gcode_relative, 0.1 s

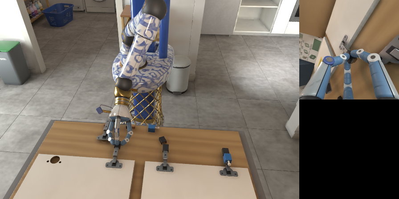R 608 94 855, 82 13 -55, -55 -7 -83, 12, tips 0 -7 146, 17 3 145, -18 4 145. Base. Camera 1161 354 1549, -76 -18 -62, -23 97 0

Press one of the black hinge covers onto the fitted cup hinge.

G91 G1 X1.0 Y0.2 Z2.6 A0.0 B0.0 C0.0 S0.0
